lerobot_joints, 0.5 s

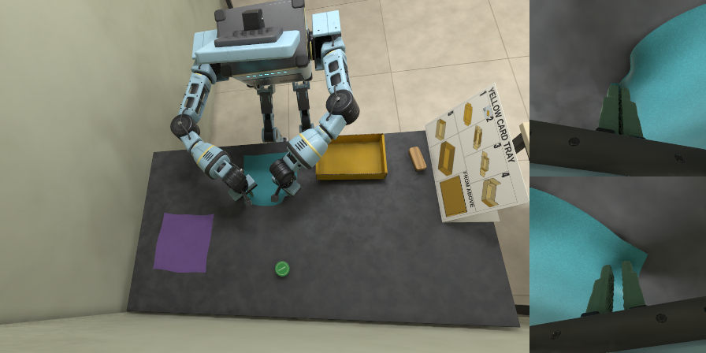R joints 118 20 -92 70 -92 85 10, 621 -121 829, 1 1 -100, 64 -77 0, 12. L joints 130 10 -110 68 -78 74 15, 616 57 838, 6 -1 -100, -64 -77 -3, 2. Torso joints 344. Base. Camera 1005 218 2036, -36 -20 -91, -2 98 -21
{"right_j1.pos": 118.4, "right_j2.pos": 20.2, "right_j3.pos": -92.0, "right_j4.pos": 69.9, "right_j5.pos": -91.7, "right_j6.pos": 85.1, "right_j7.pos": 10.0, "right_grip.pos": 11, "left_j1.pos": 129.7, "left_j2.pos": 10.5, "left_j3.pos": -110.3, "left_j4.pos": 68.0, "left_j5.pos": -77.5, "left_j6.pos": 73.8, "left_j7.pos": 15.0, "left_grip.pos": 2, "t1.pos": 344.5, "forward.pos": 0.0, "left.pos": 0.0, "turn_left.pos": 0.0}

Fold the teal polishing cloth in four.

{"right_j1.pos": 116.9, "right_j2.pos": 19.2, "right_j3.pos": -92.4, "right_j4.pos": 68.1, "right_j5.pos": -92.2, "right_j6.pos": 84.0, "right_j7.pos": 9.2, "right_grip.pos": 45, "left_j1.pos": 129.7, "left_j2.pos": 10.5, "left_j3.pos": -110.3, "left_j4.pos": 67.9, "left_j5.pos": -77.5, "left_j6.pos": 73.8, "left_j7.pos": 15.0, "left_grip.pos": 1, "t1.pos": 344.5, "forward.pos": 0.0, "left.pos": 0.2, "turn_left.pos": 0.0}
